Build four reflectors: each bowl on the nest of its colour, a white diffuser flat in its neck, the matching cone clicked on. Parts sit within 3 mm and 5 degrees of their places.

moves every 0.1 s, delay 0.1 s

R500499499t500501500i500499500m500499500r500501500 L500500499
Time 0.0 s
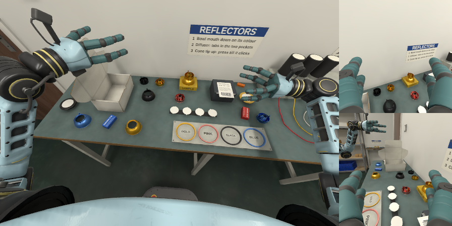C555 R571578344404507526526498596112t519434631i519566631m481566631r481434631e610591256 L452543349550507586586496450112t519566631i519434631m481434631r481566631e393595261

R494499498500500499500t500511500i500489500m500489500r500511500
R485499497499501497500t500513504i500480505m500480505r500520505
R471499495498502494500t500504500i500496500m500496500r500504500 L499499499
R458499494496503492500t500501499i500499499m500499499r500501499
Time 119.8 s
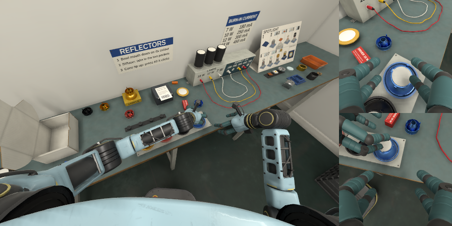C555 R567633335469585544582500557074t519455631i519545631m481545631r481455631e578615242 L533639354543565562582499443057t519537631i519464631m481463631r481537631e439605285

R478502555501521500500 L433483497487501510500
R477504559501523500500 L433485497487500510500
R477508560501523500500 L435489497488500509500
R477510559502524500500 L440493497490500507500
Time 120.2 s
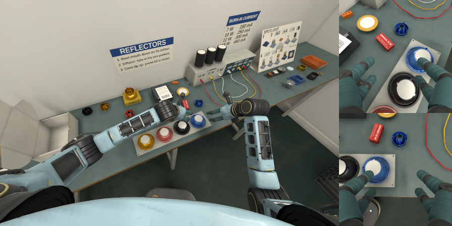C555 R562634351479585549592501539074t519455631i519545631m481545631r481455631e572614253 L514634352537576553582500443073t519545631i519456631m481456631r481544631e427601287

R477513558502524499500 L452496497492500506500e469488498
R477516557502524499500 L465498498494500504500e478490500
R478518555501523499500 L481499498496500503500
R481518550501521500500 L492500499
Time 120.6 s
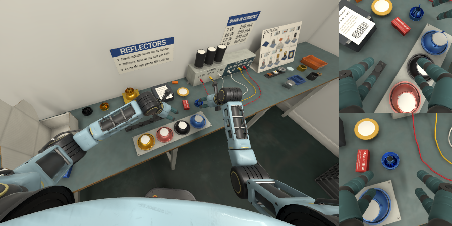C555 R555639372494585553599500512074t519455631i519545631m481545631r481455631e562610268 L497633351531584545582500443074t519545631i519455631m481455631r481545631e416597286

R485514539502516500500 L498500499
R489510526502511500500
R494505513502506500500
R497502504501503500500
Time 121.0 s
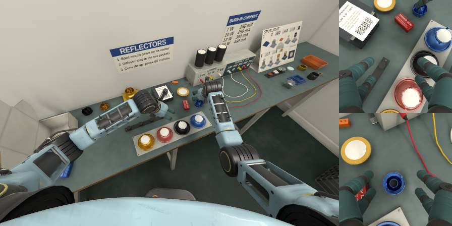C555 R549645387505584554600500490074t519455631i519545631m481545631r481455631e554600282 L494633351530585543582500443074t519545631i519455631m481455631r481545631e414596285

hold
hold
hold
hold
hold
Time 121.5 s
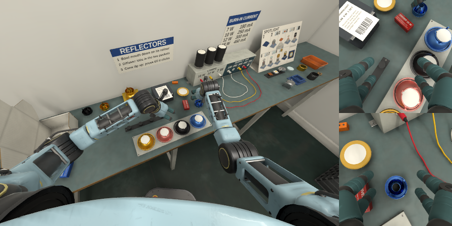C555 R548645388506584554599500489074t519455631i519545631m481545631r481455631e553599282 L494633351530585543582500443074t519545631i519455631m481455631r481545631e414596286

L501499499
hold
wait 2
R501506501
R502513503
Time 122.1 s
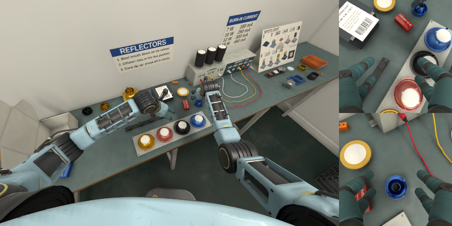C555 R548645389506584554599500489074t519455631i519545631m481545631r481455631e553599282 L495632351530585543582500443074t519545631i519455631m481455631r481545631e415596286

R502521505
R502523504 L501500499
R501522502
R500517500
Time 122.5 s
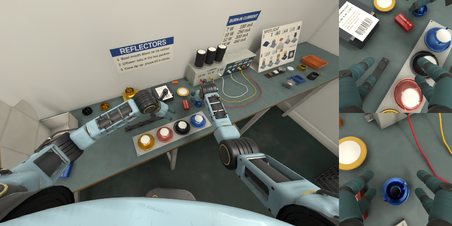C555 R549652390506584554599500489074t519455631i519545631m481545631r481455631e553597284 L495633351530585543582500443074t519545631i519455631m481455631r481545631e415596286

R500510499
hold
hold
Rt500506500i500495500m500494500r500506500
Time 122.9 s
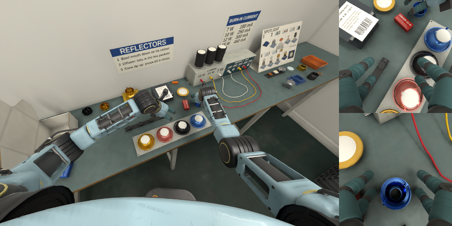C555 R549656391506584554599500489074t519455631i519545631m481545631r481455631e553596285 L495633351530585543582500443074t519545631i519455631m481455631r481545631e415597286

Rt500512500i500489500m500488500r500512500
Rt500512500i500489500r500512500 L500499499
Rt500502500i500496500m500496500r500505500
Rt500507499i500488498m500488498r500512498
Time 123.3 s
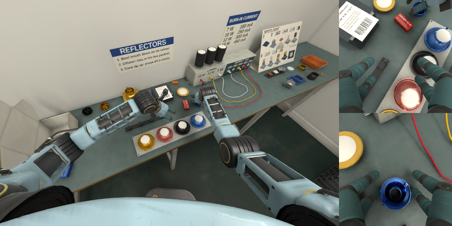C555 R549656390506584554599500489054t519466631i519536631m481536631r481464631e553596285 L495633351530585543582500443074t519545631i519455631m481455631r481545631e415597286

Rt500511498i500482497m500481497r500518497
Rt500513498i500480496m500478496r500521496
Rt500497501i500505501m500499500r500501500
Ri500511502m500499500r500501500
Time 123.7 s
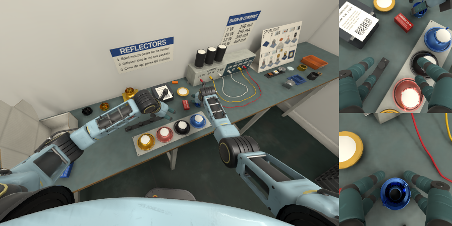C555 R549656390506584554599500489029t519475630i519520629m481533631r481466631e553596285 L495633351530585543582500443074t519545631i519455631m481455631r481545631e415597286

hold
Rt500497500r500503500
Rm500497500
Rr500504500
Rm500496500
Rr500505500
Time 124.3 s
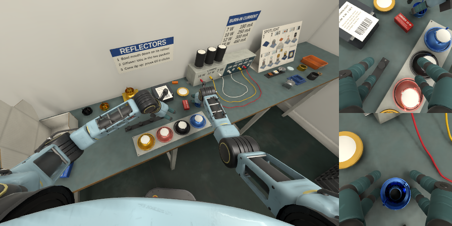C555 R549656390506584554599500489048t519467631i519532631m481535632r481466631e553596285 L495633351530585543582500443074t519545631i519455631m481455631r481545631e415597286

hold
Rm500495500r500505500
Rm500494499r500506499
R500497498
R500490497
R499480494m500493499r500506499
R497470483500502500500
R495463469500503500500r500507499
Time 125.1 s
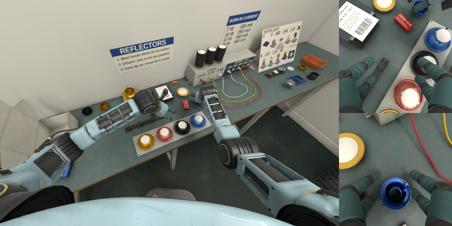C555 R549653390506584554599500489048t519467631i519532631m481534631r481466631e553597284 L495633351530585543582500443074t519545631i519455631m481455631r481545631e415597286

R492466454500504500500m500492499e496529461
R491472444500504500500e496529455
R489482437500504500500e495527451
R489490435499504500500m500491499r500508499
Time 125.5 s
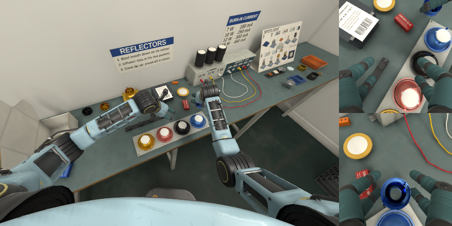C555 R547642377508584554599500485048t519467631i519532631m481534631r481466631e552607272 L495633351530585543582500443074t519545631i519455631m481455631r481545631e415597286

R489495437499505500500
R490498443
R492500455499503499500
R494501468499503499500m500490499r500509499
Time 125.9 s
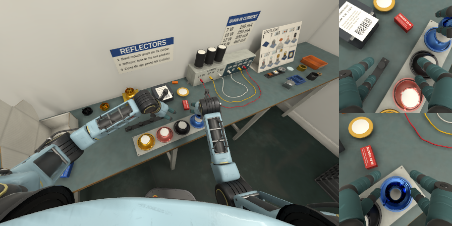C555 R542639354511584554598500480049t519467631i519532631m481534631r481466631e549615250 L495633351530585543582500443074t519545631i519455631m481455631r481545631e415597286

R497500482
R499500492500501500500m500490498
hold
Rm500489498r500510499
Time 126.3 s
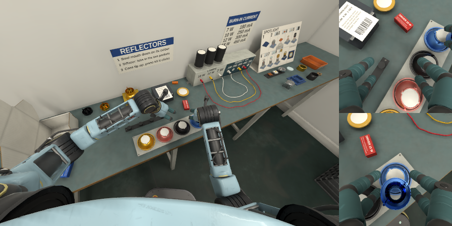C555 R541639348512584553598500478048t519467631i519532631m481534631r481466631e548616247 L495633352530585543582500443074t519545631i519455631m481455631r481545631e415597286

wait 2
R502500502m500489498r500511498
R504501505r500512498
R507503510m500488498
R508505512
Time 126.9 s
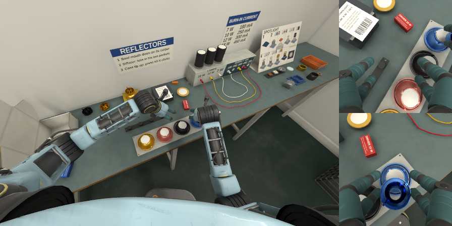C555 R542640349512584553598500478048t519467631i519532631m481534631r481466631e549616248 L495633352530585543582500443074t519545631i519455631m481455631r481545631e415597286

R507508511r500512498
R505510507r500513498e506500507
R503511504m500487498
R501510502
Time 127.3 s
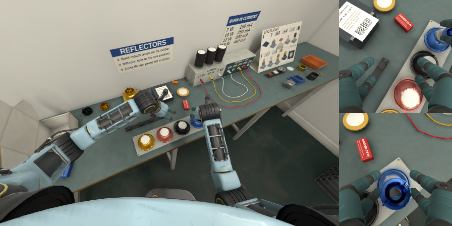C555 R544643353512584553598500478048t519467631i519532631m481534631r481466631e550616250 L495633351530585543582500443074t519545631i519455631m481455631r481545631e415597286

R499507503r500514498
R497504505
R496501507m500486498
R497501506t500494500i500507500m500493499r500508498
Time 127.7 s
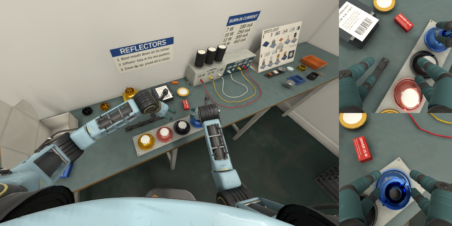C555 R544645355512584553598500478048t519467631i519532631m481534631r481466631e550615252 L495633351530585543582500443074t519545631i519455631m481455631r481545631e415597286

R498500504t500492500i500509500m500496500r500504499
Rm500497500r500503499
Rt500496500m500498500r500502500
Rm500499500r500501500
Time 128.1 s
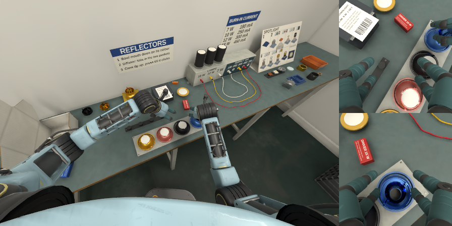C555 R543645356512584553598500478063t519460631i519540631m481535631r481465631e550615253 L495633351530585543582500443074t519545631i519455631m481455631r481545631e415597286

Rm500501500r500500499
Rm500502500r500499500
Rm500502500r500498500
Rm500503500r500497500
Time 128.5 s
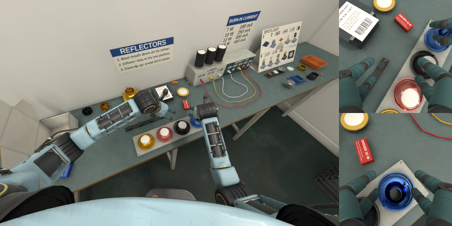C555 R543645356512584553598500478065t519459631i519541631m481536631r481464631e550615253 L495633351530585543582500443074t519545631i519455631m481455631r481545631e415597286

Rm500504500r500496500
Rm500504500r500496500
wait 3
R500496498
R500491498t500504500i500496500m500496500r500504500
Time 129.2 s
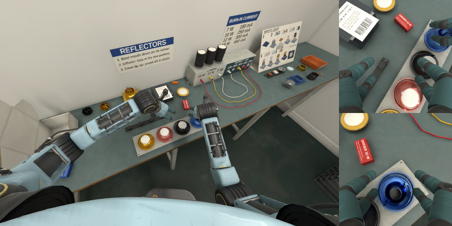C555 R543645356512584553598500478065t519459631i519541631m481541631r481460631e550615253 L495633351530585543582500443074t519545631i519455631m481455631r481545631e415597286

R500488498t500511499i500483498m500483498r500517498
R500488499t500504500i500496500m500496500r500503500
R500491499t500515498i500478496m500479496r500521497
Rt500497501i500505501m500505501r500495501
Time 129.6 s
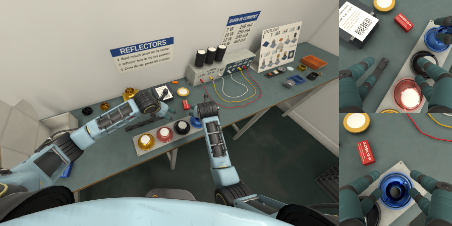C555 R543642356512584553598500478049t519466631i519531631m481531631r481469630e549615253 L495633351530585543582500443074t519545631i519455631m481455631r481545631e415597286

hold
R501499499t500499501i500502501m500502501r500498501
Rt500509498i500489498m500488498r500511498
Rt500505500i500495500m500495500r500505500
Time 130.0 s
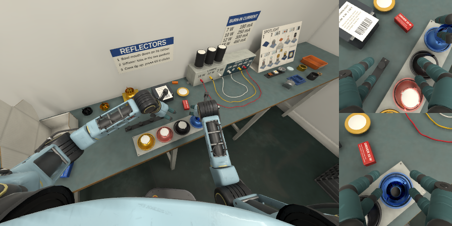C555 R543641356512584553598500478051t519466632i519533631m481533631r481467631e549615253 L495633351530585543582500443074t519545631i519455631m481455631r481545631e415597286

Rt500509498i500486497m500486497r500513497
R500500499t500500501i500503501m500503501r500497501
R500504499
R500508499
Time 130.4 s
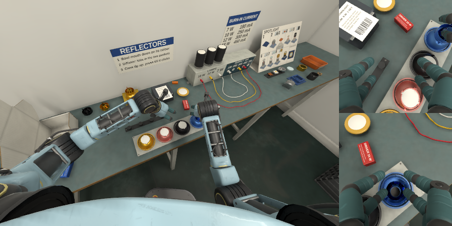C555 R543641356512584553598500478030t519475630i519521630m481521630r481478630e549615253 L495633351530585543582500443074t519545631i519455631m481455631r481545631e415597286

R500511499
R501514499m500503500
R501517500r500497501
R502519500m500503501r500496501
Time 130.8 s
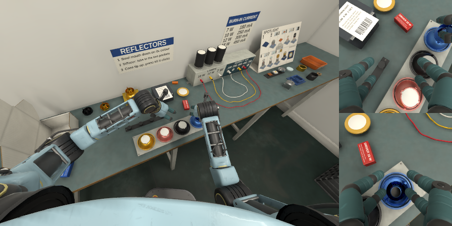C554 R543642357512583554598500478038t519473631i519527631m481526630r481475630e549615254 L495633352530585543582500443074t519545631i519455631m481455631r481545631e415597287

R502519500
R502518500m500503502r500495502
R502514500r500494503
R502510499m500504503
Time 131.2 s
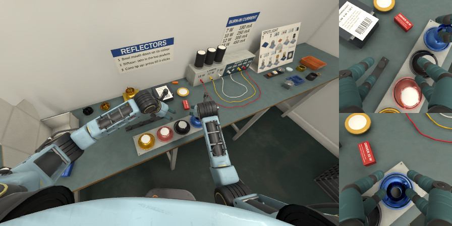C554 R543643358512583554598500478038t519473631i519528631m481526630r481475629e550615255 L495633352530585543582500443074t519545631i519455631m481455631r481545631e416597288

R502505499r500493503
R502500499m500505503
R501495499r500492503
R501490499500500500500m500506502
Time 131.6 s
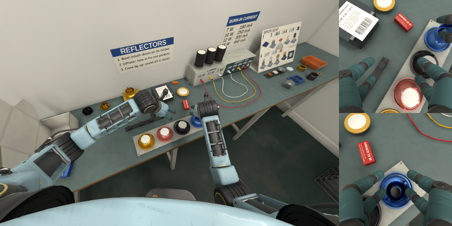C554 R543642356512584553598500478038t519473631i519528631m481525631r481474631e549615254 L495633352530585543582500443074t519545631i519455631m481455631r481545631e415597287

R501489499m500503501r500498501
Rm500499499r500503499
R500497498m500498498r500504498
hold
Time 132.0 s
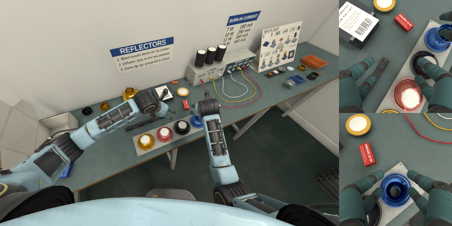C555 R543639356512584553598500478038t519473631i519528631m481530632r481470632e548614254 L495632351530585543582500443074t519545631i519455631m481455631r481545631e415597286

Rm500499499
Rm500499500
R500501499
R500502499e504500501
R500504499
